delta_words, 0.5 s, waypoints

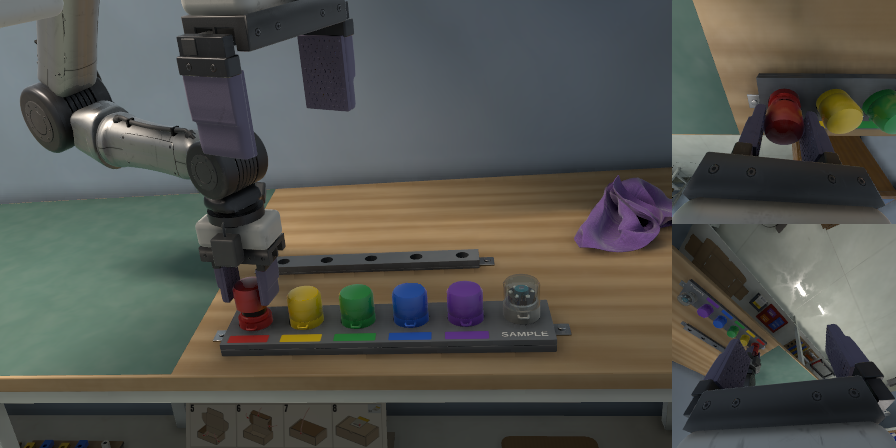R -49 118 454, 0 100 0, -59 0 -81, 94. L -160 433 797, -1 100 0, 95 0 -31, 43. Base. Camera 500, -5 41 91, 99 11 0

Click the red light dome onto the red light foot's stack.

R right 0 tipaway 0 L down 25 ccw 1 close 9 B500500501
